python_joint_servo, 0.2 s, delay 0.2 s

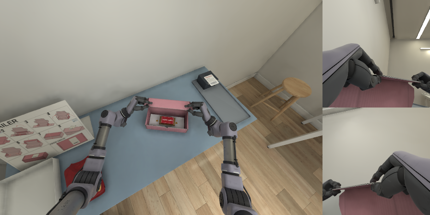R joints 18 10 77 118 -57 -57, 588 -89 200, 22 96 -19, 63 2 78, 0, tips 13 39 123, 21 49 125, 5 45 63, -12 43 56, -28 40 51. L joints 16 14 79 123 -54 -58, 582 123 200, 27 -94 -19, -62 -2 -78, 0, tips 13 -40 123, 21 -50 125, 5 -45 63, -12 -42 56, -28 -40 51. Torso joints 578. Base. Camera 226 9 794, 49 7 -87, 14 -99 0
right.servo_j([0.321, 0.177, 1.340, 2.060, -0.995, -0.990])
right.gripper.move(0.000)
right.move_thumb(0.013, 0.039, 0.123)
right.move_index(0.021, 0.049, 0.125)
right.move_middle(0.005, 0.045, 0.063)
right.move_ring(-0.012, 0.043, 0.056)
right.move_little(-0.028, 0.040, 0.051)
left.servo_j([0.272, 0.250, 1.386, 2.144, -0.944, -1.015])
left.gripper.move(0.000)
left.move_thumb(0.013, -0.040, 0.123)
left.move_index(0.021, -0.050, 0.125)
left.move_middle(0.005, -0.045, 0.063)
left.move_ring(-0.012, -0.042, 0.056)
left.move_little(-0.028, -0.040, 0.051)
torso.move(0.578)
base.move(0.000, 0.000, 0.000)

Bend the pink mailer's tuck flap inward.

right.servo_j([0.366, 0.179, 1.195, 2.180, -1.096, -1.207])
right.move_thumb(0.017, 0.055, 0.117)
right.move_index(0.020, 0.032, 0.116)
right.move_ring(-0.012, 0.042, 0.056)
right.move_little(-0.027, 0.040, 0.051)
left.servo_j([0.317, 0.247, 1.245, 2.254, -1.059, -1.225])
left.move_thumb(0.018, -0.058, 0.116)
left.move_index(0.019, -0.030, 0.116)
left.move_ring(-0.012, -0.043, 0.056)
left.move_little(-0.028, -0.041, 0.051)
